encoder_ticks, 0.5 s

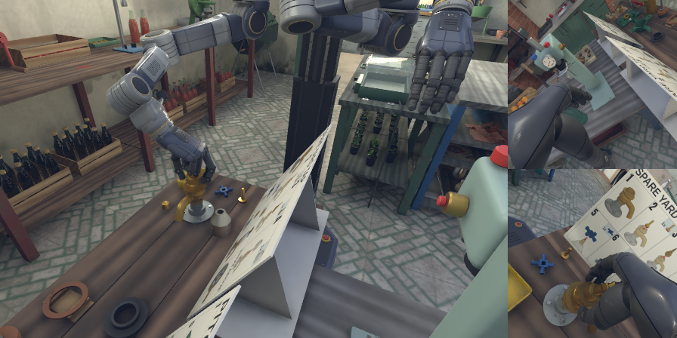R joints 30 77 -88 52 116 -83 -91, 544 -137 125, 0 0 -100, -33 94 0, 40, tips 15 18 125, 25 73 126, 6 74 126, -10 43 56, -22 42 51. L joints -37 104 60 115 -79 -103 -75, 422 294 374, 0 0 -100, -100 0 0, 96, tips 15 12 123, 21 -106 124, 4 -106 125, -13 -107 122, -28 -104 102. Torso joints 616. Base. Camera 1022 224 546, -76 -32 -56, -41 91 4
2388,2929,1052,2644,3364,1100,1014,40,15,18,125,25,73,126,6,74,126,-10,43,56,-22,42,51,1632,3236,2735,3352,1153,873,1189,96,15,12,123,21,-106,124,4,-106,125,-13,-107,122,-28,-104,102,616,0,0,2048

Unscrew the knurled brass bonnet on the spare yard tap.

2574,2978,916,2987,3187,1530,1723,46,15,16,125,24,76,125,7,77,125,-10,40,65,-21,40,57,1633,3236,2735,3350,1153,874,1191,96,15,12,123,21,-106,124,4,-106,125,-13,-107,122,-28,-104,102,615,0,0,2048
